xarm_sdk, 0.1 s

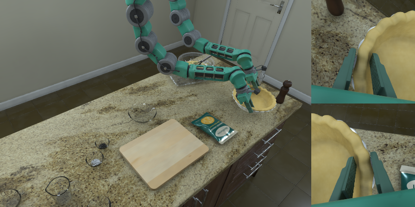R 667 -119 115, 60 0 -80, -1 -100 0, 30. L 669 105 115, 60 -1 -80, 0 -100 1, 29. Base. Camera 589 -1272 994, -32 69 -65, 89 45 3
right.set_servo_cartesian([667.2, -119.5, 115.1, -179.8, -36.5, -0.5])
right.set_gripper_position(243)
left.set_servo_cartesian([669.5, 105.4, 115.4, 179.3, -36.6, 0.2])
left.set_gripper_position(238)
base.move(0.0, 0.0, 0.0)

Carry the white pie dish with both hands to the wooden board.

right.set_servo_cartesian([670.0, -116.6, 129.9, -180.3, -36.9, -0.3])
right.set_gripper_position(0)
left.set_servo_cartesian([671.5, 103.2, 130.1, 179.7, -37.0, -0.3])
left.set_gripper_position(0)
